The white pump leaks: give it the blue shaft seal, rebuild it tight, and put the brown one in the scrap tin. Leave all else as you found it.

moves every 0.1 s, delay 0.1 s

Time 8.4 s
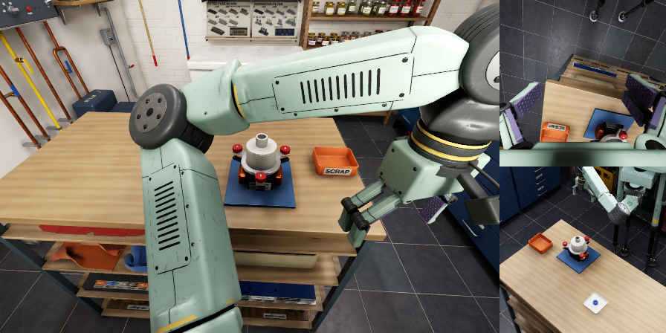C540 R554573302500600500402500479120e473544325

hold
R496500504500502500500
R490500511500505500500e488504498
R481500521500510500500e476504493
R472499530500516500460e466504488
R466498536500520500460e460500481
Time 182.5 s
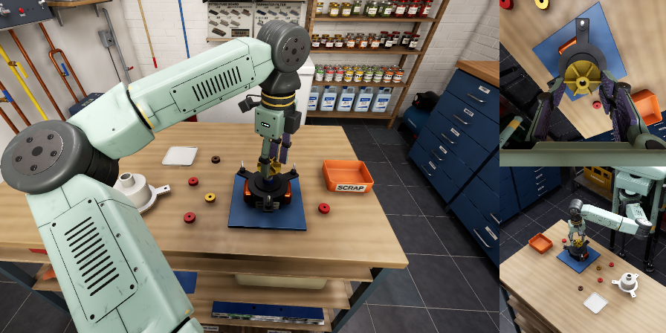C540 R514584353500600500554500584055e440549309

R500505500
R500505500
R500505500
R500505500
R500506500
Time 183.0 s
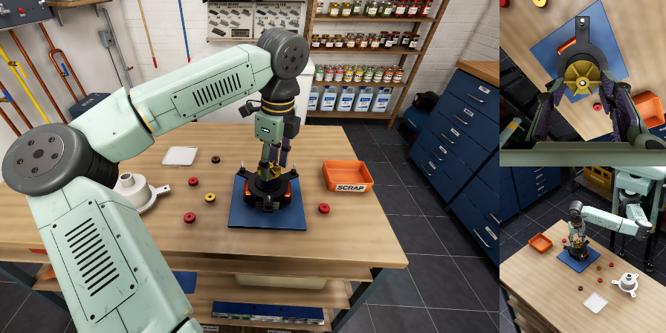C540 R514587353500600500554500584055e439550309

R500506500
R500505500
R500505500
hold
hold
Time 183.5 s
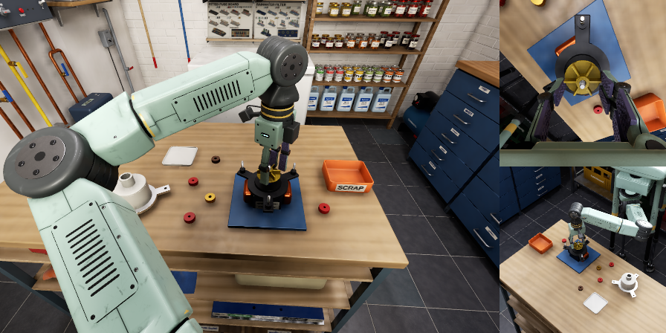C540 R514590353500600500554500584055e439552309

R500501500499500500511
hold
hold
hold
R500498500
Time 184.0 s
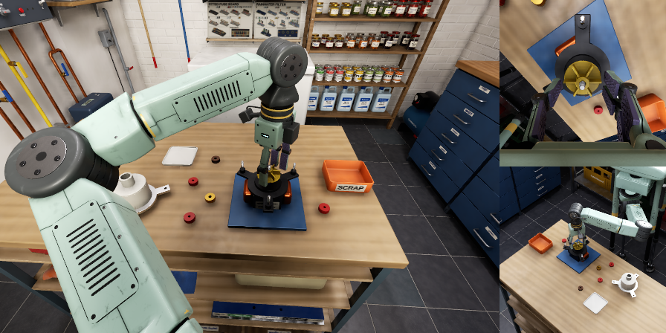C540 R514590353500600499554501584066e439552309

R500491500
R500482500
R498474500e503491499
R492471500500498500500
R477478500500496500500
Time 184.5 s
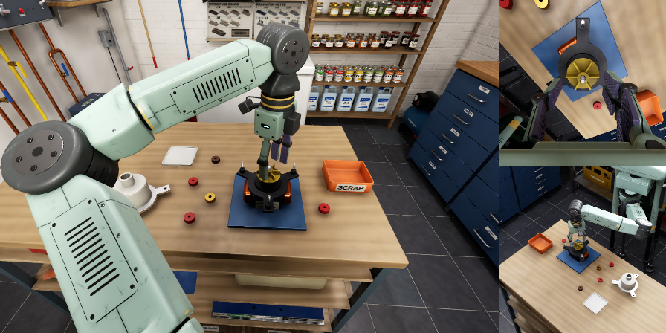C540 R514583353500600500554500584066e440549309

R461487501500493500476
R452500501500491500500e474494467
R449511501500489500500e472497464
R452521500500489500500
R455528501500489500500
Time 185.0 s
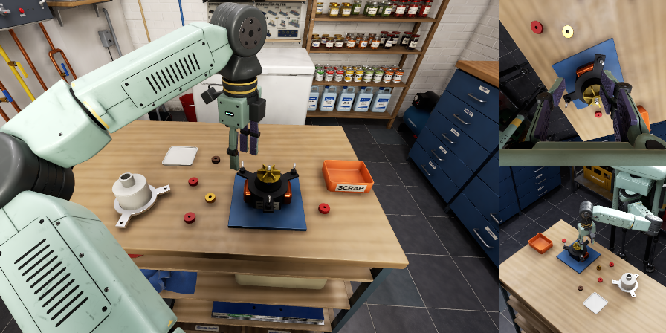C540 R494579353500600500542500591052e430546296

R461536501500489501500
R469540500500490501500
R481538500500493500500
R490533500500496500500
R496522500
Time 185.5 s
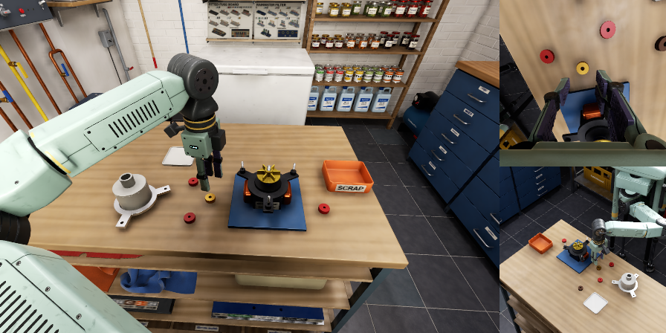C540 R475598353501600500525500597042e419556285

R499511500500499500500
R500504500
hold
hold
R501506500500501501500
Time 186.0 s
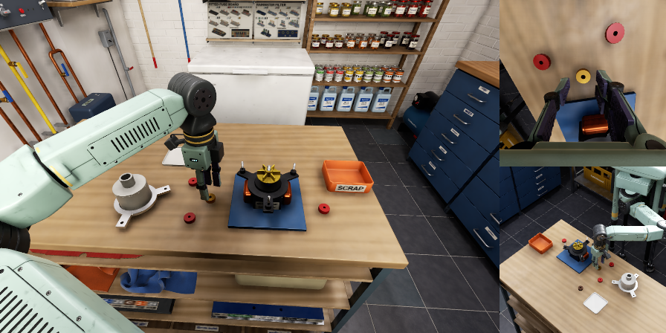C540 R474604353501600500523500597042e418559284

R501513501500502501500
R500518501e498513502
R500519500e497513500
R500514500
R500508500500500500475
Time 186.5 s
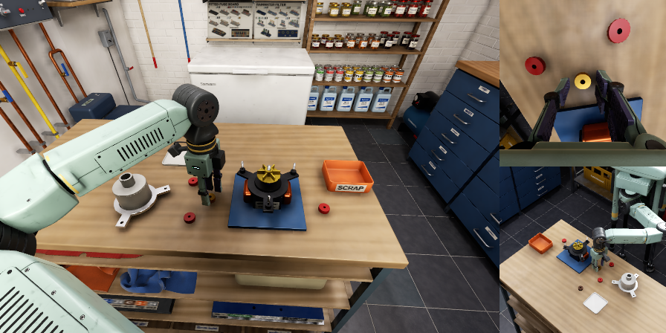C540 R475611353500600499525501597042e418563285

R500504500500499500500
R500502500
R500501500500499500500
hold
R500500500
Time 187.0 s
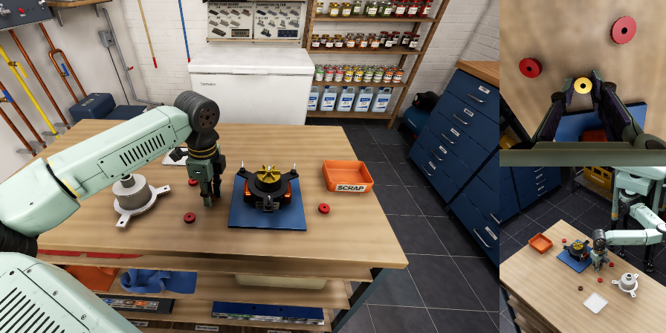C540 R474613353500600500524500597027e417564285

hold
hold
hold
R500492500
R501482500500499500500
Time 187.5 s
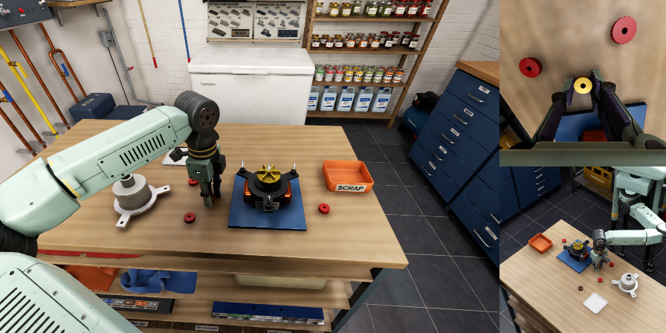C540 R474613353500600500523501597026e417564285

R504469500500497500500
R509460500500494500500
R515456500500492500500
R522456500500491500500
R529460500500490500500
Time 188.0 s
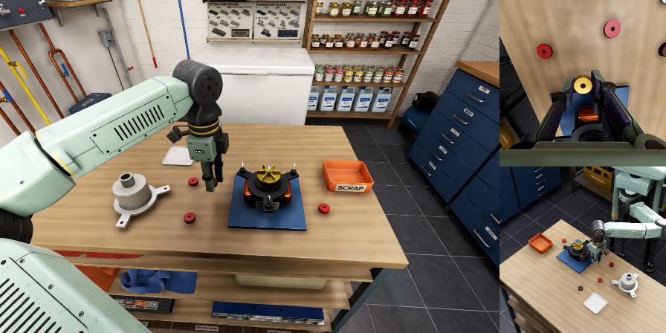C540 R478596353500600500516500599026e421554286

R534464500500490500500e521476517
R538470500500490500500
R542474501500490500500
R545481501500490500500
R544490500500492499500
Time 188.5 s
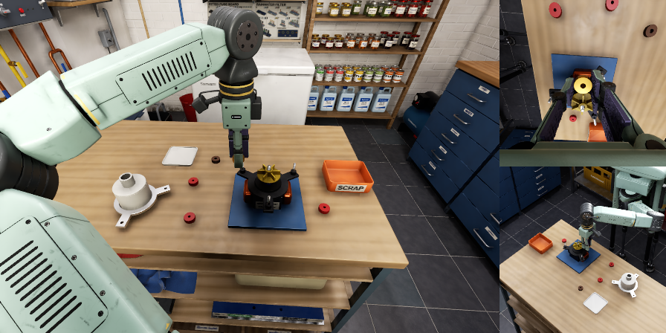C540 R497578353499600500497500600026e433540295

R534503500500494499500
R522512500
R510513500
R503508500
hold
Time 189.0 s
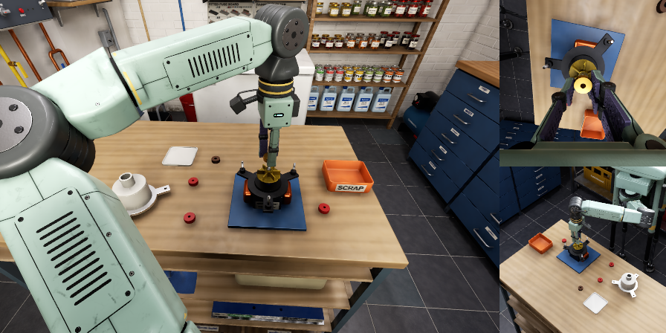C540 R513579353500600500488500599026e441535301

R500501500
hold
hold
R499500500500499500500e499502501
R499500500500494500500e499501500
R500501500500490500500
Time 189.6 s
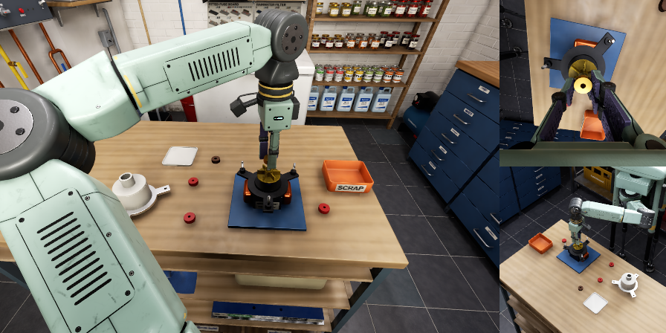C540 R513580353500600500487500599026e441536302

R500501500500489500500
R500501500500489500500
R500503500500493500500
R500505500
R500505500
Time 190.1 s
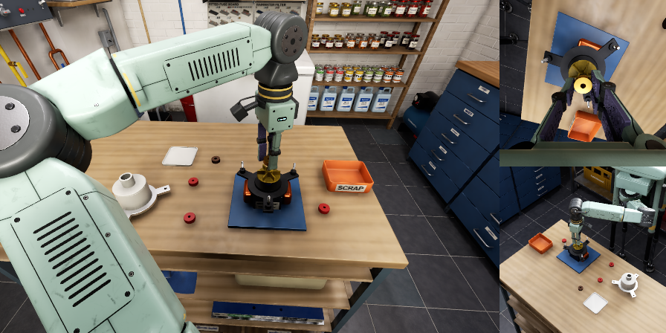C540 R513581353500600500470500595026e441535301

R500505500
R500505500
R500505500
R500503500
hold
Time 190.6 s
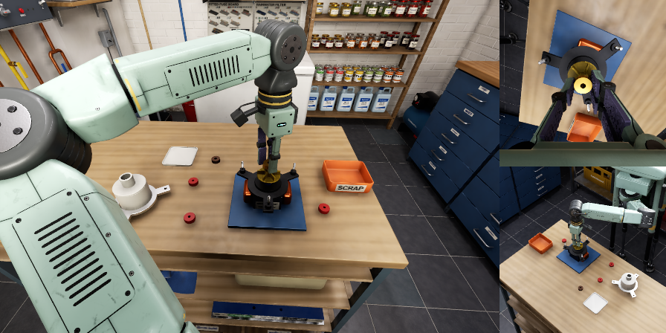C540 R513584353500600500470500595026e441536301

hold
R499500500500525500500
R499500499500549500500
R499500500500560500500e496527515
R499500500500560500500
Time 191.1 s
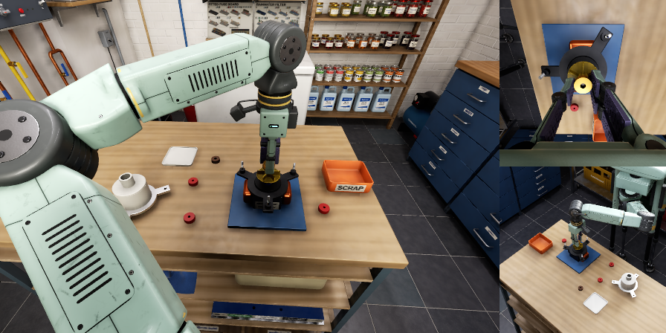C540 R513584353500600500516500599026e440540303

R499500500500559500500
R499500500500560500500e500512506
R499500500500560500500e500505502
R499500501500560500500e499500499
R499500501500561500500e500502501
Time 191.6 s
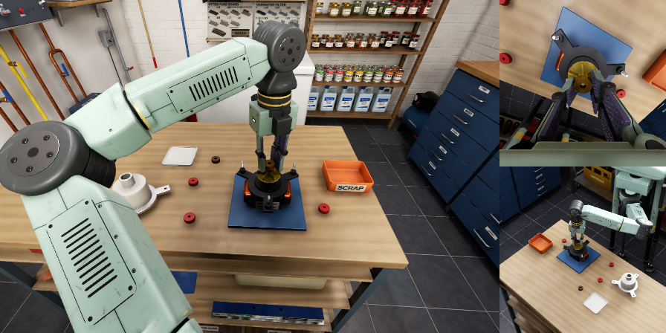C540 R512584353500600500596500529026e439549308

R499500501500561500500e500500500
R500500501500561500500e500500500
R500500501500560500500e500500500
R500500501500560500500e500498499
R500500501500559500500e500500500
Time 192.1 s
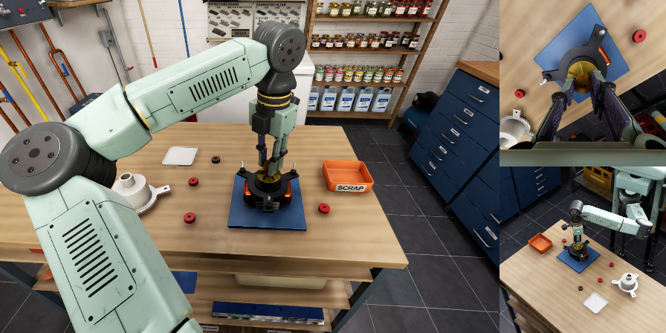C540 R512584353500600500568500426026e439549308

R500500501500560500500e500498499
R501500501500560500500e500499500
R501500501500561500500e500499500
R501500500500561500500e500503501
R501500500500559500500e501501501
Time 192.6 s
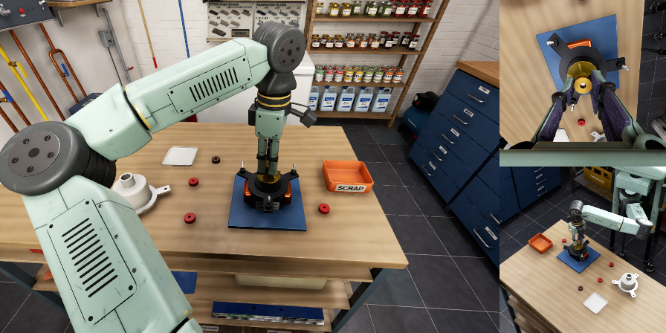C540 R512584354500600500463500407026e439549308

R501500500500559500500e500498499
R501500500500561500500e501500501
R501500500500561500500e500498499
R501500499500561500500e500502501
R500500499500561500500e500500500
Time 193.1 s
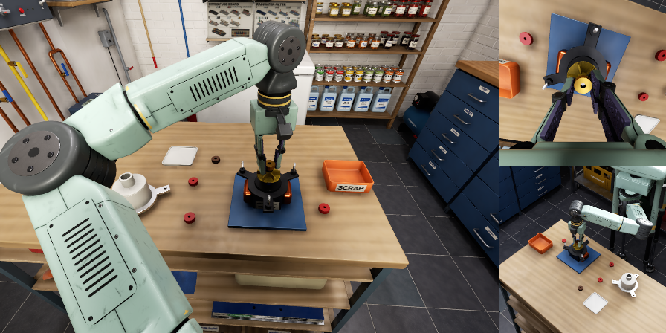C540 R513584354500600500400500491026e439549308

R500500499500561500500e500506503
R500500499500556500500
R500500499500536500500
hold
hold
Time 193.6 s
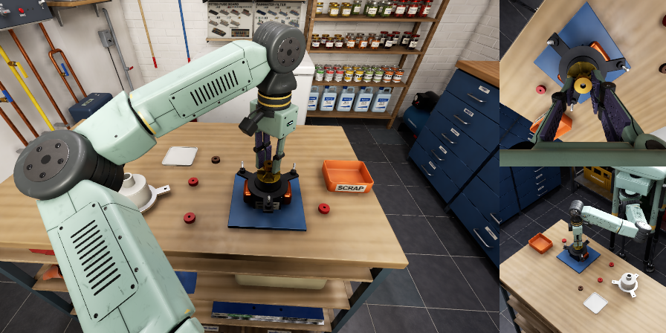C540 R513584353500600500430500571026e439553310

hold
R499500500500494501510
R499500500500485501508
R499500500500467500500e499485492
R500500500500449499500
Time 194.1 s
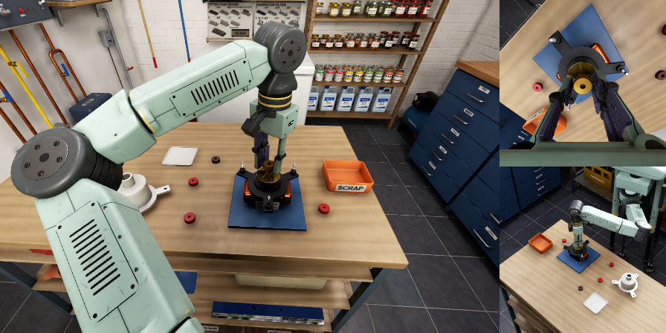C540 R513584354499600500420499560034e439552310

R500500500500441500500
R500500500500440500500
R500500500500439499500e501482490
R500500500500438499500e501488493
R500499500500440500500e500498499
